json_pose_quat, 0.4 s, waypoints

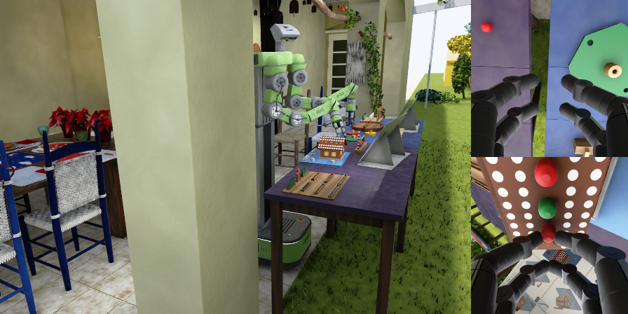R 446 1 941, 43 -59 -69, -1 76 -65, 10, tips 19 -13 146, 18 12 146, -18 4 146, -18 -7 146. L 398 503 934, 0 -1 -100, 0 100 -1, 23, tips 18 20 146, 18 -20 146, -18 -20 146, -18 20 147. Base. Camera 890 -2220 1447, -46 84 -27, 88 47 -4
{"right": {"position": [0.446, 0.001, 0.941], "rotation": [0.205, -0.081, 0.915, -0.338], "gripper": 0.010, "thumb": [0.019, -0.013, 0.146], "index": [0.018, 0.012, 0.146], "middle": [-0.018, 0.004, 0.146], "ring": [-0.018, -0.007, 0.146]}, "left": {"position": [0.398, 0.503, 0.934], "rotation": [0.001, 0.001, -1.000, 0.003], "gripper": 0.023, "thumb": [0.018, 0.020, 0.146], "index": [0.018, -0.020, 0.146], "middle": [-0.018, -0.020, 0.146], "ring": [-0.018, 0.020, 0.147]}, "base": [0.000, 0.000, 0.000]}

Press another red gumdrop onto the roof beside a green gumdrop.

{"right": {"position": [0.446, 0.008, 0.949], "rotation": [0.206, -0.081, 0.914, -0.339], "gripper": 0.000, "thumb": [0.018, -0.005, 0.143], "index": [0.017, 0.000, 0.141], "middle": [-0.018, -0.009, 0.140], "ring": [-0.018, 0.006, 0.140]}, "left": {"position": [0.397, 0.503, 0.933], "gripper": 0.024, "index": [0.018, -0.019, 0.146], "middle": [-0.018, -0.019, 0.146], "ring": [-0.018, 0.019, 0.146]}}
